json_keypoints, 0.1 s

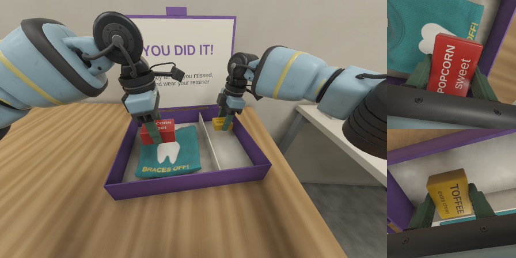R 669 -88 71, -3 17 -99, -98 -19 0, 52. L 514 114 144, 2 -13 -99, -98 -19 0, 57. Base. Head 3 38. Camera 246 4 367, 79 4 -62, 5 -100 0
{"right": {"points": [672.2, -108.4, 189.4, 703.9, -81.4, 71.3, 633.3, -95.0, 71.1]}, "left": {"points": [511.8, 130.1, 263.1, 476.4, 106.9, 144.3, 552.2, 121.8, 143.9]}, "base": [0.0, 0.0, 0.000], "head": [0.052, 0.664]}

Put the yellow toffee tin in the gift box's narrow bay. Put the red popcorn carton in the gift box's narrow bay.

{"right": {"points": [672.1, -108.4, 167.4, 703.3, -81.6, 49.3, 633.9, -94.9, 49.1]}, "left": {"points": [511.6, 130.1, 263.0, 477.3, 107.1, 144.3, 550.8, 121.5, 143.9]}, "base": [0.0, -0.1, 0.000]}
